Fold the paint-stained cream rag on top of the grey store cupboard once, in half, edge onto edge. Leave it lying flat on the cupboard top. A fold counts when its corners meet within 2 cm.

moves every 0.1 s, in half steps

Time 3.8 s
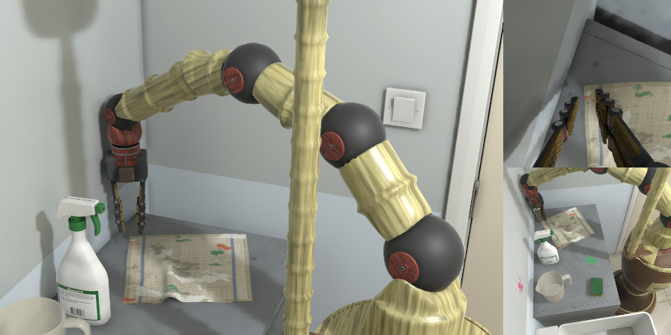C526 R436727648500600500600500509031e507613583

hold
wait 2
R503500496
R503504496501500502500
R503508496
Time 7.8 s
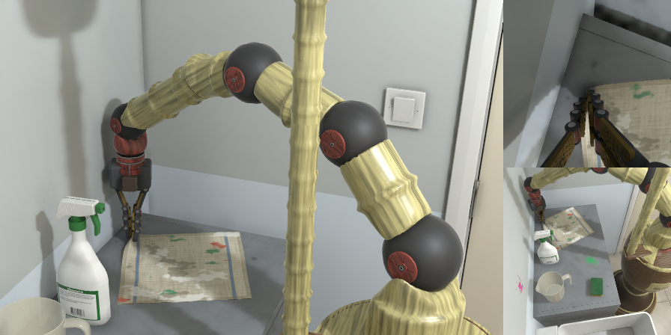C526 R437729648495600501600505505002e510610582

R572386508506526524500
R602392515507530528500
R626416519509530527500
R644454523512530528500
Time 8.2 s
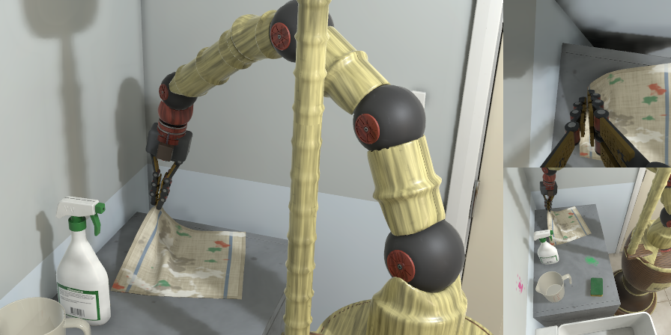C526 R456710651477597509596524486002e531589575

R651486524514530527500
R649526523515530524500
R637552522516528523500
R607568515514522518500
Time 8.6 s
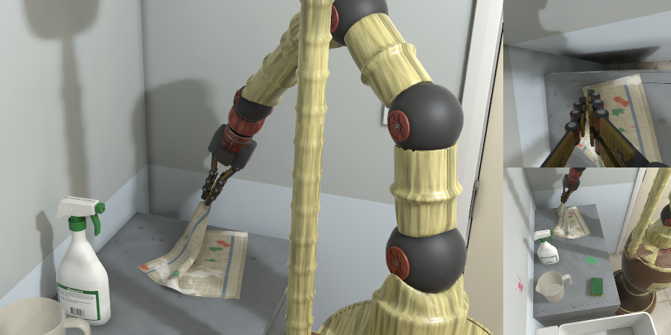C526 R485713656463590524586543471002e549582569

R573566507511516512500
R542550503507510505500
R520526499504506503500
hold
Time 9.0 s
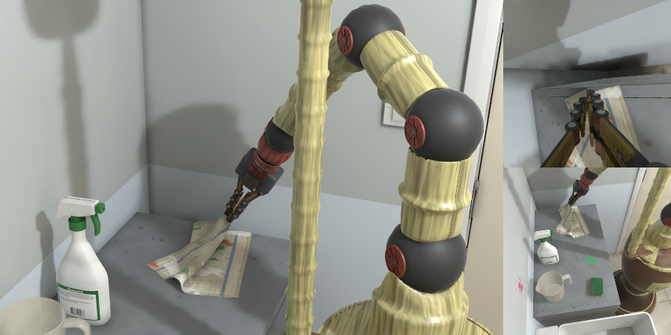C526 R496724658460586532580550467002e555591567

hold
hold
hold
hold
